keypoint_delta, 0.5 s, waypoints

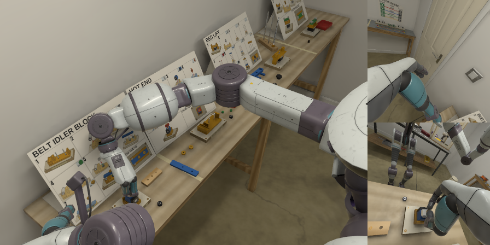R -189 926 712, 1 100 2, 47 2 -88, 0, tips 23 45 133, 28 67 135, 9 55 80. L -286 593 347, -42 61 67, 74 -19 64, 119, tips 21 14 152, 30 -130 154, 6 -130 154. Base. Camera 1017, 0 65 76, 100 0 0

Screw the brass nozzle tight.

R501506506517500496479500496t502510496i501491496m500501499 L499501501499501499500500497 B500499500
